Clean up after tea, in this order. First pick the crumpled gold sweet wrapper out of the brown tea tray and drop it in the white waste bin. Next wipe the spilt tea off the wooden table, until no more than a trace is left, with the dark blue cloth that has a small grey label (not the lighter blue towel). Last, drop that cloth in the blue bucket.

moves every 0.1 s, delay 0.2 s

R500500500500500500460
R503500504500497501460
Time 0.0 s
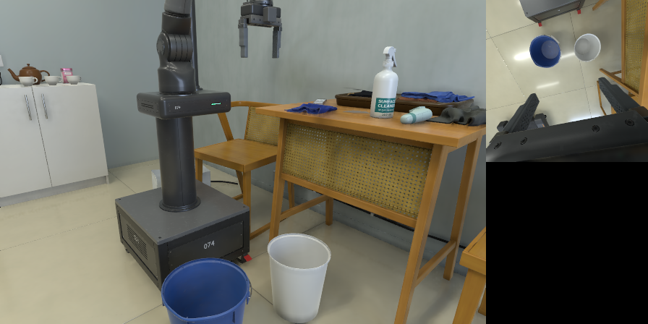C517 R508495476500600500578500563110e453384542

R509500511499493502460
R517501521497487503500
R523502531496481504500
R529502538496476505466
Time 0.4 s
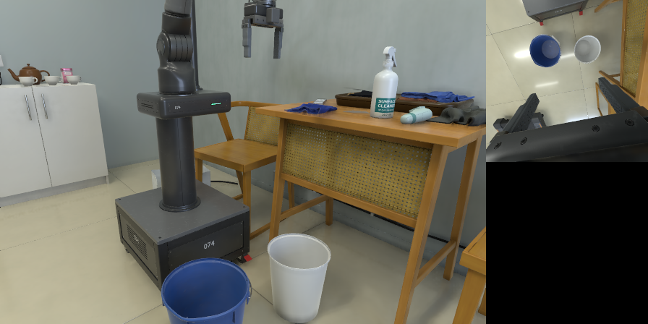C517 R512495480498600498571503571101e454384544

R532501540496474505500
R534502542496472505500
R534502542495472506500
R534502542495473506500
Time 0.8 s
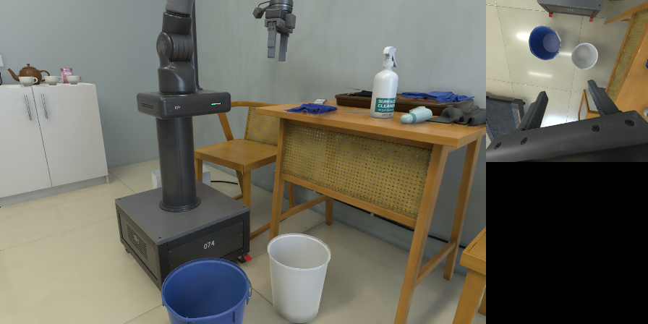C517 R525496497493599490539512591070e458384549

R534502542496473506500
R534503542496473506500
R535503542495473505500
R535502542495473505500
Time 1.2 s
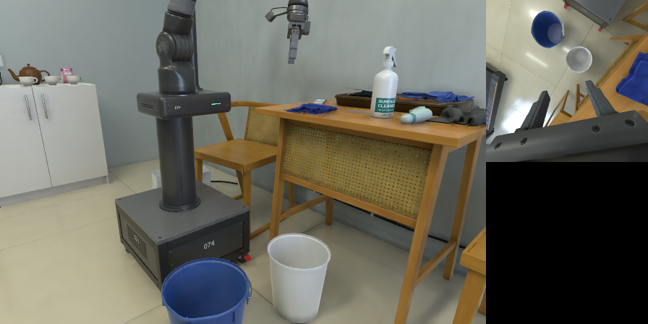C517 R540497514490597479499521598067e465386553

R535502542496473506500
R535503542496473506500
R535504542495473505500
R536504543495473505500
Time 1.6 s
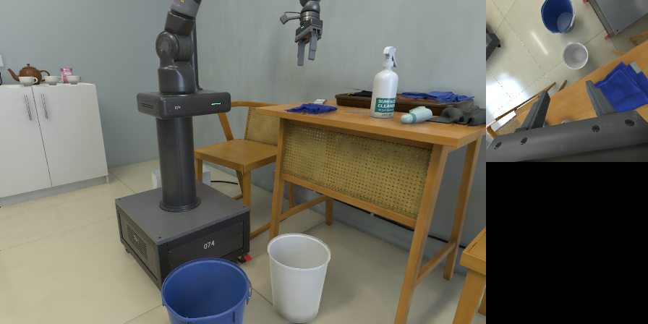C517 R555498532492595469459525588067e475389556

R536503542496474505500
R536504542496474505500
R535504542496474505500
R536504543496474505500
